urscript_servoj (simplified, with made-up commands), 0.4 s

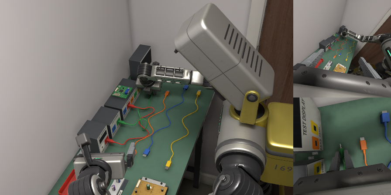R joints 28 44 -21 81 23 -101 96, 451 -488 16, -2 -43 -90, -100 3 0, 14. L joints 47 56 -6 113 -58 85 -21, 379 186 400, 15 -89 -43, -98 -20 8, 110. Torso joints 465. Base. Camera 102 704 1071, 23 -72 -66, -97 -26 -6
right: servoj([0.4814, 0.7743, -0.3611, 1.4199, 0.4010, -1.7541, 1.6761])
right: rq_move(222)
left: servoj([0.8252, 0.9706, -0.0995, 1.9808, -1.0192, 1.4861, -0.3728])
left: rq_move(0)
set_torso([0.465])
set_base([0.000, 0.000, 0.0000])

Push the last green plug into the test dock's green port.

right: servoj([0.4730, 0.8490, -0.3708, 1.5321, 0.4724, -1.7542, 1.5739])
right: rq_move(255)
left: servoj([0.8220, 0.9705, -0.0990, 1.9813, -1.0201, 1.4853, -0.3747])
set_base([0.000, 0.000, -0.0001])
